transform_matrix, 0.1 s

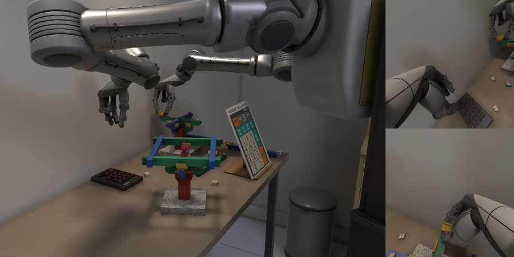R 772 180 943, -12 21 -97, 86 51 1, 19, tips 15 31 134, 25 65 136, 7 67 135, -11 47 60. L 563 415 982, 0 -1 -100, -96 -30 0, 25, tips 15 -30 134, 26 -71 135, 7 -71 135, -11 -44 71. Base. Camera -507 711 1288, 85 -44 -29, -46 -89 0
right matrix: -0.500 0.858 -0.117 0.772 0.832 0.514 0.209 0.180 0.239 0.007 -0.971 0.943; gripper: 0.019; thumb: 0.015 0.031 0.134; index: 0.025 0.065 0.136; middle: 0.007 0.067 0.135; ring: -0.011 0.047 0.060
left matrix: 0.295 -0.955 -0.001 0.563 -0.955 -0.295 -0.006 0.415 0.005 0.002 -1.000 0.982; gripper: 0.025; thumb: 0.015 -0.030 0.134; index: 0.026 -0.071 0.135; middle: 0.007 -0.071 0.135; ring: -0.011 -0.044 0.071
base: 0.000 0.000 0.000

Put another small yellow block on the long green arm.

right matrix: -0.500 0.858 -0.116 0.771 0.832 0.514 0.209 0.179 0.239 0.008 -0.971 0.942; gripper: 0.005; thumb: 0.014 0.045 0.130; index: 0.024 0.056 0.133; middle: 0.007 0.062 0.134; ring: -0.011 0.046 0.061
left matrix: 0.295 -0.955 0.000 0.563 -0.955 -0.295 -0.006 0.415 0.006 0.002 -1.000 0.983
